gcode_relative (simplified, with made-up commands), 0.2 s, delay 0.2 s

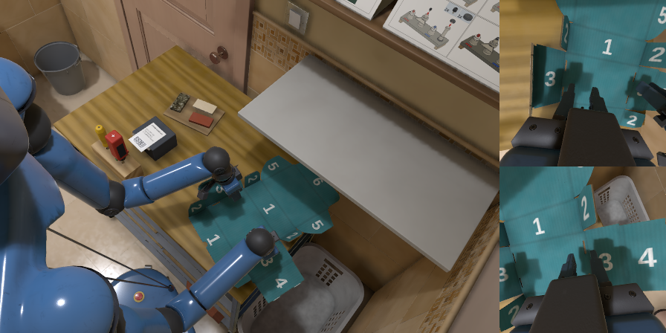R 549 -80 54, 34 19 -92, 5 -98 -19, 29. L 521 104 117, 24 -6 -97, 4 -100 7, 31. Base. Camera 212 -401 1241, 31 43 -85, 87 -49 7

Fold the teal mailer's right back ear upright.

T1 G91 G1 X10.2 Y-23.7 Z3.8 A5.0 B-1.8 C-0.9 S0.2
T2 G91 G1 X-1.0 Y-7.3 Z-31.5 A1.4 B-0.4 C-0.1 S65.8
